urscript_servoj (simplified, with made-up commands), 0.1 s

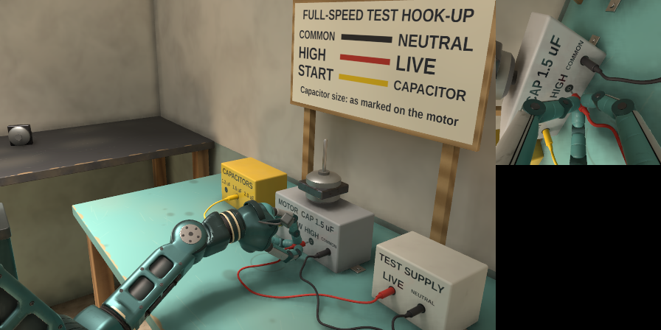R joints -110 21 91 121 26 53, -54 619 889, 3 84 -54, -2 -54 -84, 5, tips 0 -6 149, 11 6 151, -12 7 151. Torso joints 559. Base. Camera 602 93 1341, -80 50 -32, 53 85 0
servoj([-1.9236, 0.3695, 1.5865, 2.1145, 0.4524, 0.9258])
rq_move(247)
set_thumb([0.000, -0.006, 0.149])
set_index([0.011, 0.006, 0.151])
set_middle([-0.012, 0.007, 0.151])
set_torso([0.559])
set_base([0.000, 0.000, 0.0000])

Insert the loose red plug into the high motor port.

servoj([-1.9162, 0.3861, 1.5535, 2.0870, 0.4312, 0.9603])
rq_move(255)
set_thumb([0.000, -0.004, 0.147])
set_index([-0.011, -0.001, 0.137])
set_middle([0.010, 0.000, 0.137])
set_base([0.000, 0.000, -0.0001])
